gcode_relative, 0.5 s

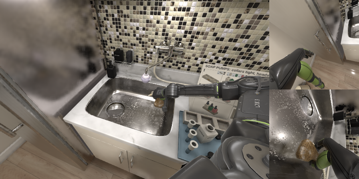R 487 -461 842, 18 -55 -82, 85 50 -15, 23, tips 16 26 124, 23 63 125, 6 64 126, -10 43 56, -22 42 51. L 363 421 1269, 0 0 -100, -100 0 0, 96, tips 15 12 123, 21 -106 124, 4 -106 125, -13 -107 122, -28 -104 102. Base. Head -28 41. Camera 96 -40 1406, 66 -35 -66, -47 -88 0

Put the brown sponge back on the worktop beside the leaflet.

T1 G91 G1 X-34.9 Y-75.6 Z51.9 A-2.4 B-6.0 C-1.4 S13.9
T1 M100 (thumb) 0.0 -7.3 1.9
T1 M100 (index) -0.1 2.7 1.9
T1 M100 (middle) 0.3 2.7 2.0
T1 M100 (ring) 0.5 -1.3 2.8
T1 M100 (little) 0.8 -1.3 3.2
